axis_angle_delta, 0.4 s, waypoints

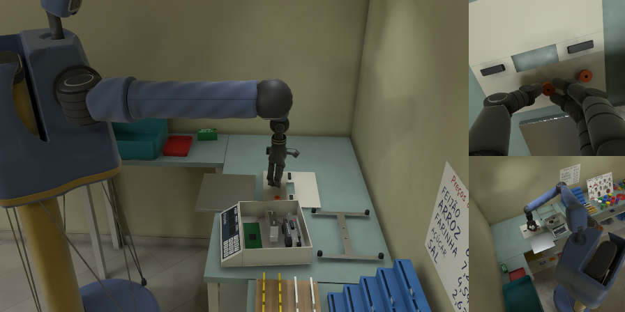R 777 -240 49, 0 0 -100, -75 -66 0, 13, tips 0 -19 176, 15 17 178, -15 16 177. Base. Camera -79 -1553 1048, 39 78 -49, 89 -45 -1

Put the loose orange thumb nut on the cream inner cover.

position: 0.1 0.0 -1.7; rotation: 0.09 -0.59 -0.80 0.8; gripper: 0.0; thumb: 0.0 1.0 -0.4; index: 0.0 -0.8 -0.3; middle: 0.0 -0.6 -0.2
base: 0.0 0.0 0.0
